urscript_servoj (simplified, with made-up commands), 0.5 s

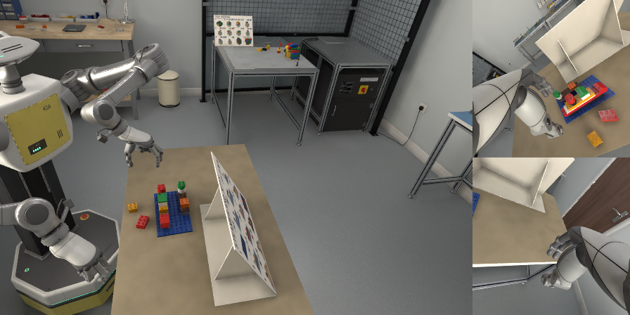R joints 77 84 -86 123 54 -54 71, 637 -341 103, 0 0 -100, 100 1 0, 43, tips 14 21 134, 25 80 135, 7 81 135, -11 43 71. L joints 109 41 -86 124 83 -100 138, 559 26 207, 0 0 -100, -82 -58 0, 74, tips 11 -5 134, 26 -96 136, 7 -96 135, -11 -43 71. Torso joints 606. Base. Camera 1134 -664 884, -25 76 -59, 93 36 7
right: servoj([1.3390, 1.4700, -1.4981, 2.1456, 0.9415, -0.9444, 1.2449])
right: rq_move(149)
right: set_thumb([0.014, 0.021, 0.134])
right: set_index([0.025, 0.080, 0.135])
right: set_middle([0.007, 0.081, 0.135])
right: set_ring([-0.011, 0.043, 0.071])
left: servoj([1.9065, 0.7159, -1.5055, 2.1640, 1.4438, -1.7531, 2.4079])
left: rq_move(72)
left: set_thumb([0.011, -0.005, 0.134])
left: set_index([0.026, -0.096, 0.136])
left: set_middle([0.007, -0.096, 0.135])
left: set_ring([-0.011, -0.043, 0.071])
set_torso([0.606])
set_base([0.000, 0.000, 0.0000])

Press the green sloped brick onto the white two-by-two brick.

halt
